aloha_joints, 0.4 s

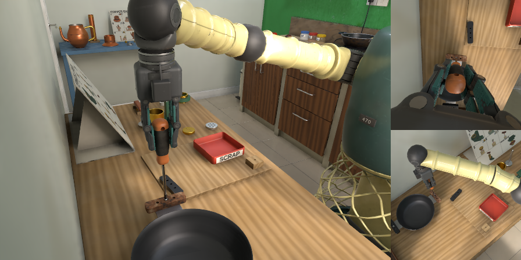R joints 104 2 96 42 94 105 140, 945 76 249, 0 -2 -100, -99 15 0, 31. Torso joints 477. Base. Camera 1088 576 531, -36 -81 -46, -92 40 0
[1.816, 0.030, 1.679, 0.732, 1.642, 1.841, 2.447, 0.28, 0.477, 0.000, 0.000, 0.000]

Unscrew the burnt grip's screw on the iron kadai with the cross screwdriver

[1.814, 0.022, 1.677, 0.721, 1.641, 1.841, 2.029, 0.00, 0.477, 0.000, 0.000, 0.000]
